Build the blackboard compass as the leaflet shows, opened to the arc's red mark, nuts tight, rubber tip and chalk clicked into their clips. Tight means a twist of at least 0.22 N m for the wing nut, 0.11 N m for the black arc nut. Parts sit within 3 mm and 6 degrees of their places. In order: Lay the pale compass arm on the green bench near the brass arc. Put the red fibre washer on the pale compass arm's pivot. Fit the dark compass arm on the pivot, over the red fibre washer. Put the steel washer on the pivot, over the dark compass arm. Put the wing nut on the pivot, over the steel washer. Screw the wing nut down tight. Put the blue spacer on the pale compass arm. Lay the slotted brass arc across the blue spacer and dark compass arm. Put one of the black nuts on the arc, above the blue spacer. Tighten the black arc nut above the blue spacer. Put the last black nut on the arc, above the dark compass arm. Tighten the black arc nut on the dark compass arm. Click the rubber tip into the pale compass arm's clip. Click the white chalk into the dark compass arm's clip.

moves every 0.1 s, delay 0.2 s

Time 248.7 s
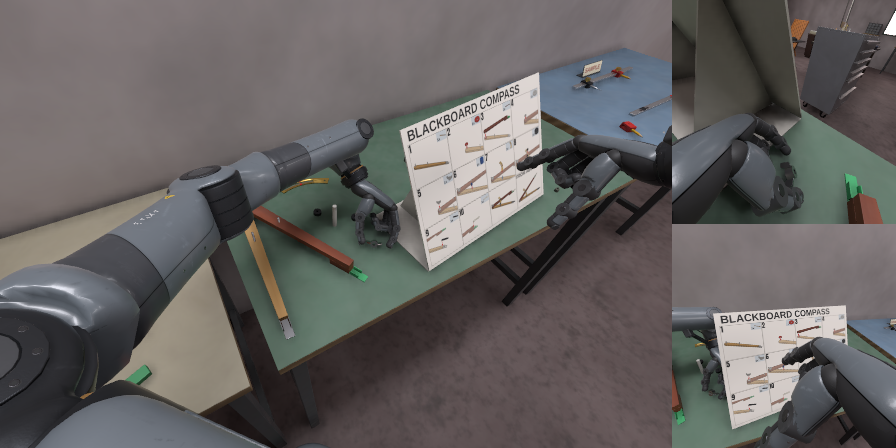C549 R577584337450586504509500600070t517487622i529605624m506544575r487540567e609511227 L522641360490574433401489503028t517485623i526423626m506456575r487460566e457576325 E519549

hold
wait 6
L500500500
L500501500
L500502500
hold
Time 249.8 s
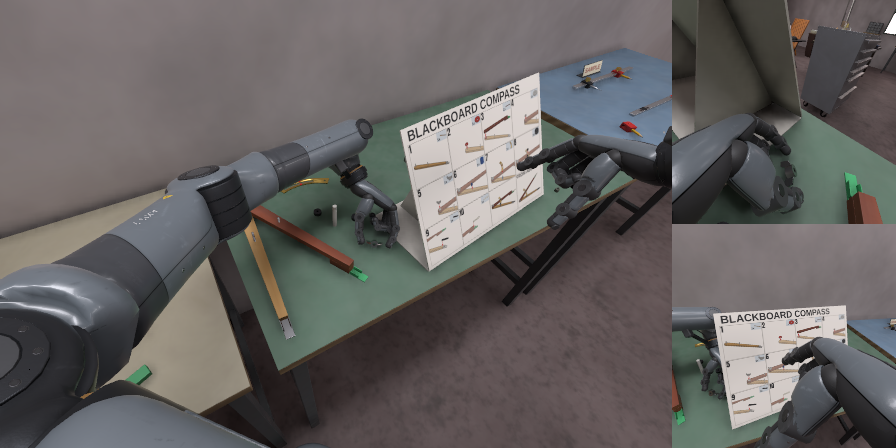C549 R577584337450586504509500600070t517487622i529605624m506544575r487540567e609511227 L521641360490574434401489503028t517485623i526423626m506456575r487460566e457577325 E519549

L500501500
Lt500498500i500505499
Lt499496500i499507499
Lt500496500
Lt500496500i500504500
Lt500496500i500504500
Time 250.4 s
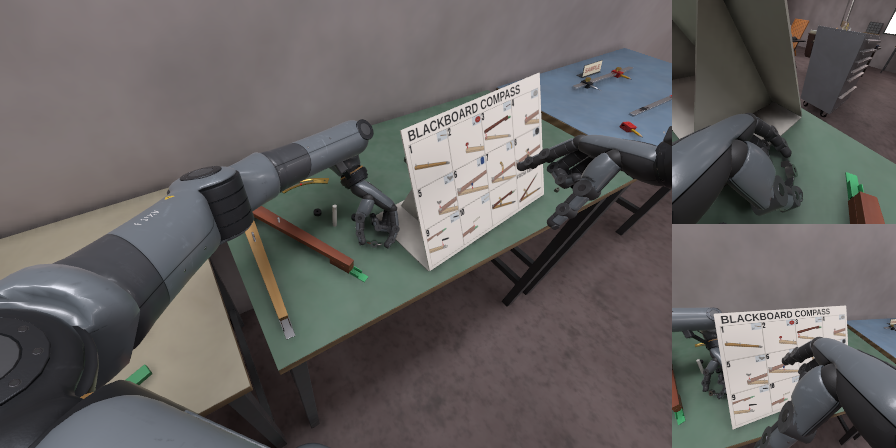C549 R577584337450586504509500600070t517487622i529605624m506544575r487540567e609511227 L522641360490574434401489503023t517482624i526429625m506456575r487460566e457577325 E519549

Lt500496500i500504500
Lt500495500i500504500
Lt499495500i499504500
Lt500496499i500502499
Lt500492498i500507498m500500498r500500498
Lt500487497i499511496m500500497r500500497
